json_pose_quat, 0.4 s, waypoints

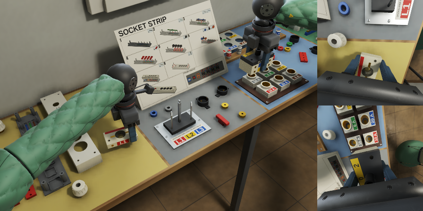R 768 -338 158, 0 0 -100, -100 -9 0, 56. L 783 140 55, 0 0 -100, -99 11 0, 56. Camera 148 323 747, 68 -31 -67, -46 -89 -5
{"right": {"position": [0.768, -0.338, 0.158], "rotation": [0.000, 0.739, -0.674, 0.000], "gripper": 0.056}, "left": {"position": [0.783, 0.140, 0.055], "rotation": [0.000, 0.667, -0.745, -0.002], "gripper": 0.056}}

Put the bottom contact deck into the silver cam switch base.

{"right": {"position": [0.768, -0.339, 0.159], "gripper": 0.046}, "left": {"position": [0.782, 0.100, 0.133], "rotation": [0.000, 0.681, -0.732, -0.002], "gripper": 0.046}}
